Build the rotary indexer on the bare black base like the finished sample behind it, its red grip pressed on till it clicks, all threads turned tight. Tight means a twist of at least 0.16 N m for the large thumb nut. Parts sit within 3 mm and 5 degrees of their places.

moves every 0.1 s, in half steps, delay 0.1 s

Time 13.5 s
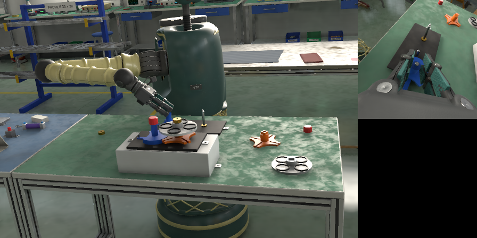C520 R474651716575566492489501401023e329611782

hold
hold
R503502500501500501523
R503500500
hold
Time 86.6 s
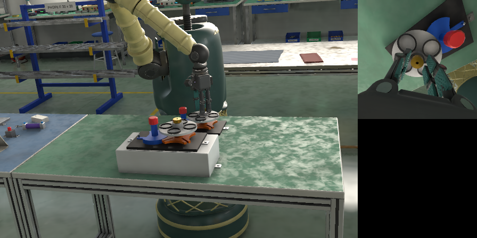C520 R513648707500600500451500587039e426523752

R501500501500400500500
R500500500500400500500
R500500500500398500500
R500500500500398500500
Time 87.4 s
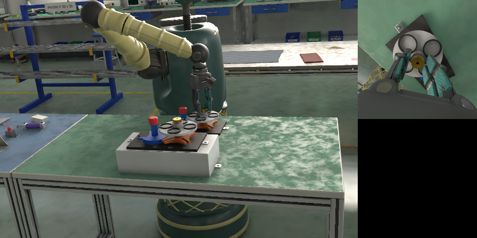C520 R513648707500600499412499452039e406546736

R501500501500398500500
R500500500500398500500
R500500500500398500500
R501500501500398500500
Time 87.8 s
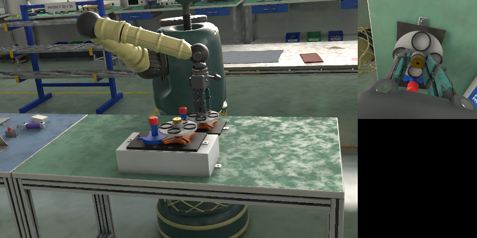C520 R513648707500600499470499405039e401556730

R501502501501398501500
R501502501501398501500
R500500500500400500500
R500500500500398500500
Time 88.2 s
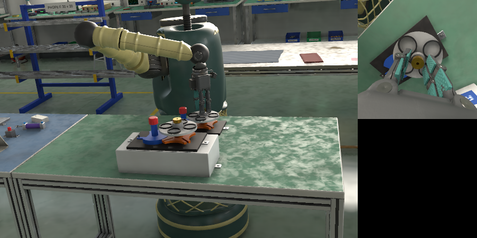C520 R513648707499600500546500411039e398565726

R500500500500398500500
R501500501500398500500
R501500501500398500500
R500500500500406500500
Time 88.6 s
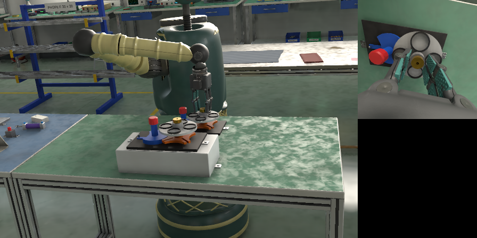C520 R513648707500600500595500469039e396572723

R500502500500440500500
R500500500
hold
hold
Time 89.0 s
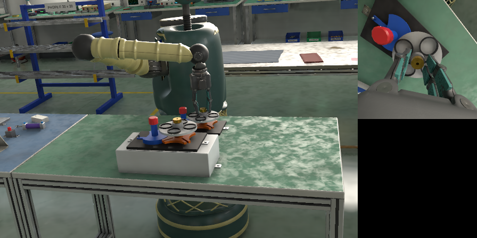C520 R513648707500600500599500514039e395576721

R500500500500506500461
R500500500500520500500e500502500
R501500501500552500500
R501500501500584500500
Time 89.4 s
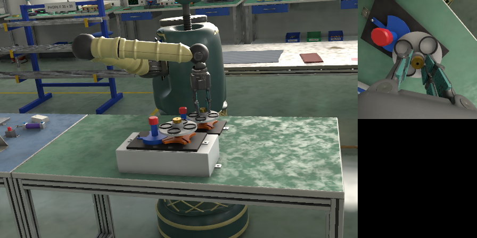C520 R513648707500600500600500507027e395576722

R501500501500600500500
R501500501500604500500
R501500501500602500500
R501500501500602500500
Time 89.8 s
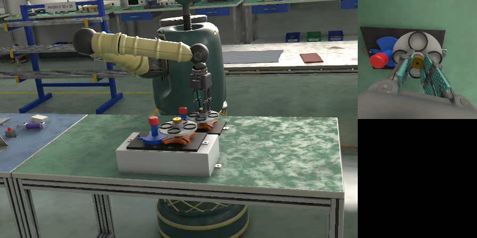C520 R513648707500600499581500441025e397569724

R501500501500602500500e509468514
R501500501500602500500
R499500501500602500500
R500500503500602500500
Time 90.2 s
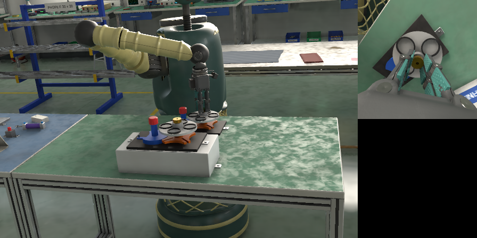C520 R513648707500600499507499400025e400559729

R501500501500602500500
R501500501500602500500
R501500501500602500500
R500500503500602500500
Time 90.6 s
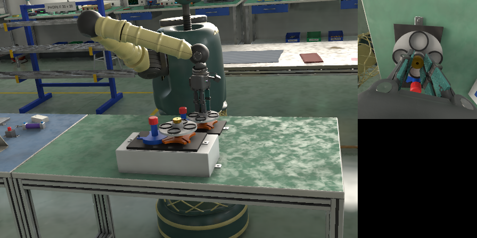C520 R513648707500600499443499418025e403552732

R500500503500600500500
R500500503500602500500
R501500501500602500500
R501500501500602500500
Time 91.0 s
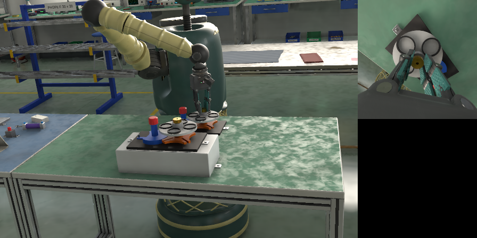C520 R513648707500600500402500481025e409541738

R501500501500602500500
R501500501500600500500
R501500501500600500500
R501500501500602500500
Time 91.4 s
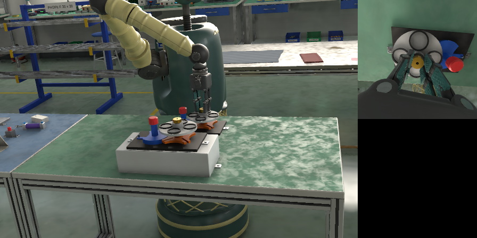C520 R513648707500600500422500563025e420528748

R501500501500602500500
R501500501499594501500
R501500501499560501500
hold
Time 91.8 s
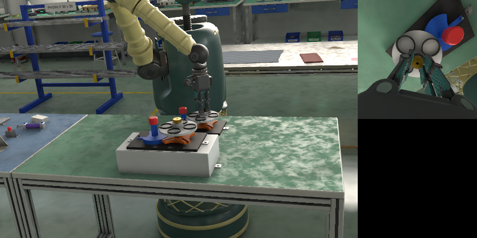C520 R513648707500600500482500598025e431519757

hold
hold
R500500500500492500514
R500500500500480500500
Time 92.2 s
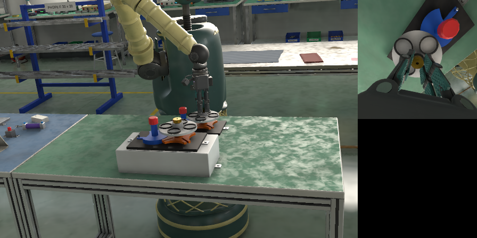C520 R513648707500600500486500599025e432518757

R501500501500448500500
R501500501500416500500
R501500501500400500500
R501500501500396500500
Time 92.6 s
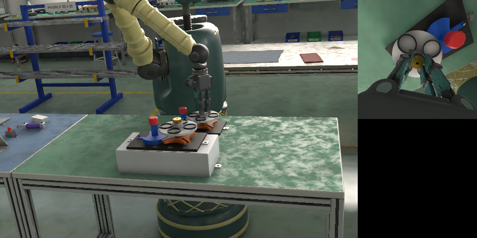C520 R513648707499600500451500587027e425523752

R500500500500398500500
R500500500501398499500
R500500500501400499500
R500502500500400500500
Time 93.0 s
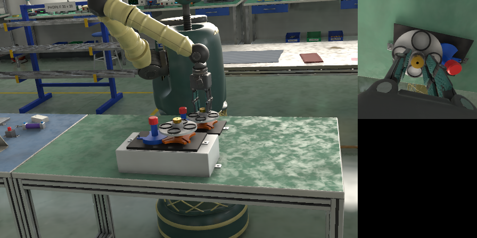C520 R513648707500600500404500527039e413535742

R501502501500398500500
R501500501500398500500
R500500500500400500500
R500500500500398500500
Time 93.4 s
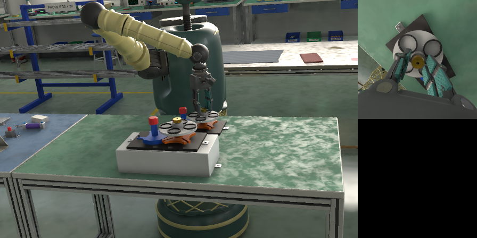C520 R513648707500600500412500453039e405547735

R500500500500398500500
R500502500500398500500
R501502501500398500500
R501500501500398500500
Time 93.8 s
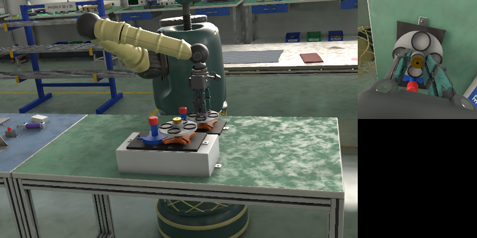C520 R513648707500600500470500404039e401557730

R500500500500398500500
R500500500500400500500
R500500500500400500500
R500500500500406500500
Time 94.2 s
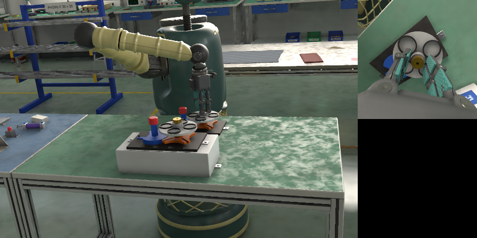C520 R513648707500600500546500411039e398565726

R501500501500440500500
hold
hold
hold
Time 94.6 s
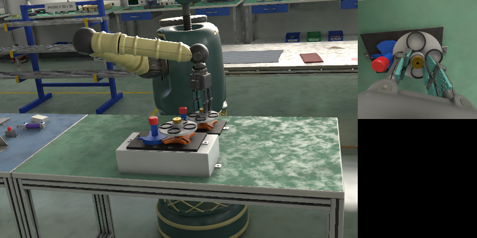C520 R513648707500600500580500440039e396570724

R500500500500506500461
R500500500500518500500
R501500501500554500500
R501500501501588501500e510472509
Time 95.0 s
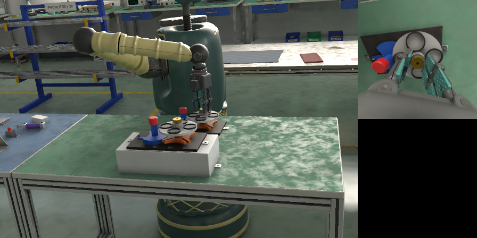C520 R513648707500600500576500435026e396569724

R501500501500602500500
R501500501500604500500
R500500503500604500500
R501500501500604500500
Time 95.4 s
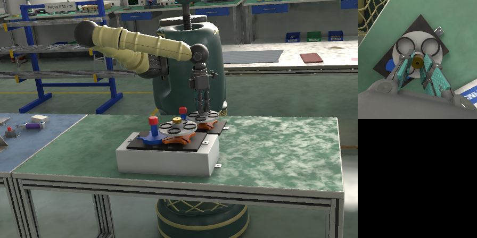C520 R513649707500600500515500401025e399562727

R501500501501606501500
R501500501501608501500e520460520
R501500501500608500500
R501500501500610500500
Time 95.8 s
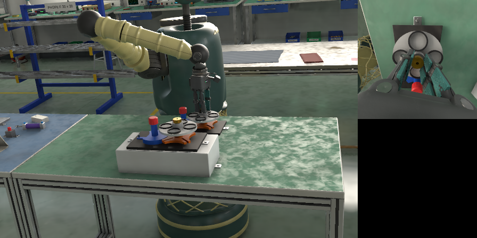C520 R513649707500600500439500421025e403552732

R501500501500610500500
R501500501500608500500
R501500501500608500500
R501500501500610500500
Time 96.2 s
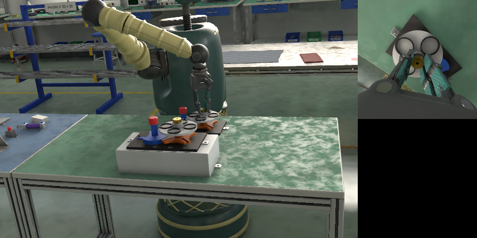C520 R513649707500600500400500492025e409541738

R501500501500610500500
R501500501500608500500
R500500500500576500500
R500500500500532500500
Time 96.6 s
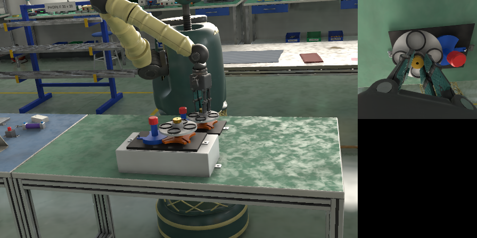C520 R513649707500600500427500568025e418529747

hold
hold
R501500501500524500500
R501500501500548500500
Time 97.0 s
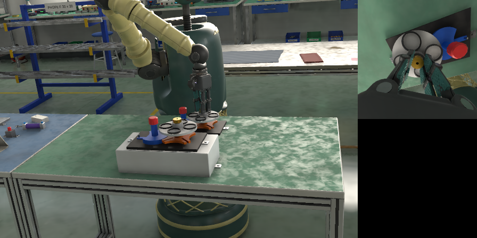C520 R513649707500600500437500577025e420527749

R501500501500558500500
R500500500500556500500
R500498500500534500500
hold
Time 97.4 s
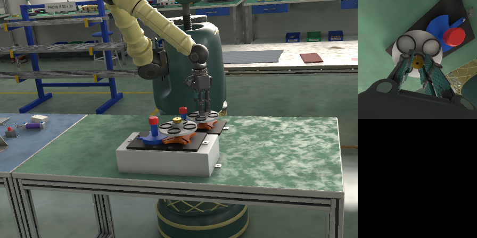C520 R513649707500600500470500595025e427522753

hold
R500498500499502501517
hold
R501498501500502500500
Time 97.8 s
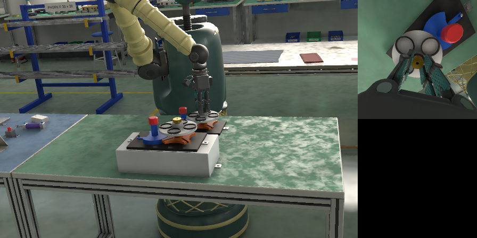C520 R513649707500600499475501597031e428521754

hold
hold
hold
R500472500500500500540
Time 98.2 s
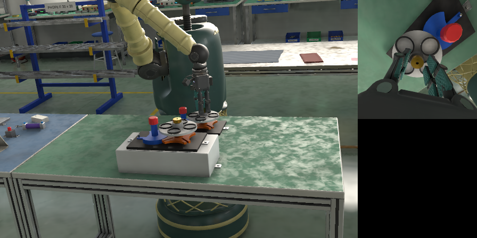C520 R513648707500600499476501597042e428521755

R499444501500500500540
R496424510500500500540
R493420520501500501540e448494526
R484422534501500501528e432504522
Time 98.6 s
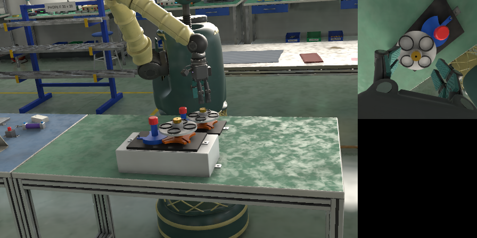C520 R513636709500600499476501597088e424518760

R476432543e434498535
R478448542e442504526
R486464533e449514506
R492482515e467514498
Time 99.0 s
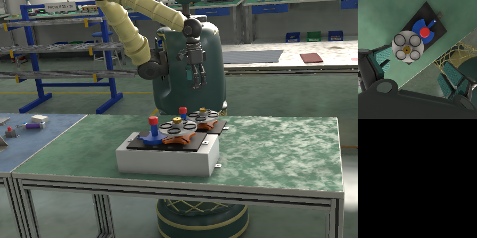C520 R508622717500600499476501597112e410519766

Re490506496
hold
R501500501
hold
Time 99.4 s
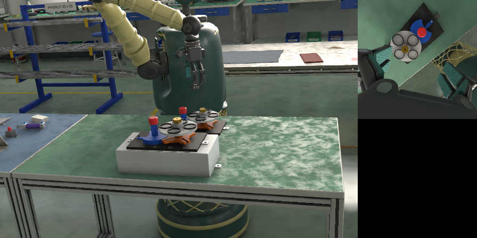C520 R508621718500600500476500597112e406520765

hold
hold
R500500500
hold
hold
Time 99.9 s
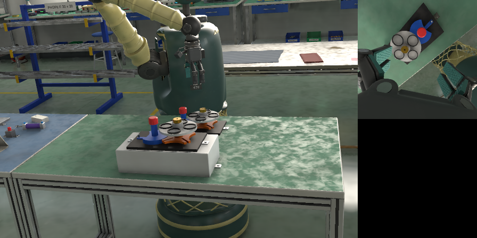C520 R507621718499600500476500597112e406520765

hold
R501500501
hold
hold
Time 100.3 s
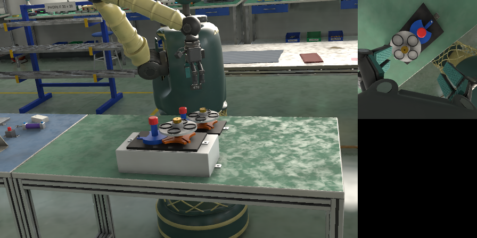C520 R507621718499600500476500597112e406520765

hold
hold
hold
hold
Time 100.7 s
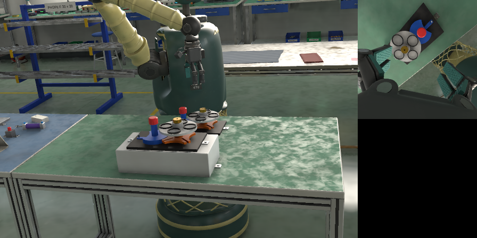C520 R507621718499600500476500597112e406520765

done
